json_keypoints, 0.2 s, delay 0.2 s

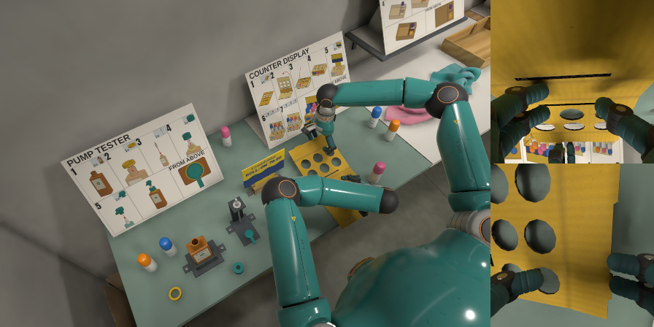R 588 -196 54, -2 0 -100, 100 -2 -2, 54, tips 0 -33 129, 12 37 132, -12 39 132. L 434 -159 27, 71 -7 -70, 15 99 5, 42, tips 0 30 145, 12 -30 146, -12 -29 146. Base. Camera 99 324 945, 52 -23 -82, -50 -86 -7
{"right": {"points": [590.6, -196.5, 173.7, 551.6, -195.4, 54.4, 625.2, -196.8, 53.0], "thumb": [0.0, -32.7, 129.5], "index": [11.5, 36.7, 132.3], "middle": [-11.5, 39.4, 132.2]}, "left": {"points": [349.3, -150.0, 111.1, 438.9, -127.9, 28.3, 429.6, -189.2, 25.2], "thumb": [0.0, 30.0, 145.4], "index": [11.5, -29.6, 146.4], "middle": [-11.5, -28.6, 146.3]}, "base": [0.0, 0.0, 0.000]}

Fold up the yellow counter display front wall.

{"right": {"points": [556.7, -196.4, 201.5, 540.3, -196.1, 79.7, 592.9, -197.1, 84.1], "thumb": [0.0, -32.8, 129.4], "index": [11.5, 27.1, 129.1], "middle": [-11.5, 19.0, 126.7]}, "left": {"points": [351.7, -150.7, 101.4, 441.3, -123.8, 19.3, 431.8, -189.0, 14.2], "index": [11.5, -36.5, 149.3], "middle": [-11.5, -29.0, 146.4]}, "base": [-0.1, 0.2, 0.000]}
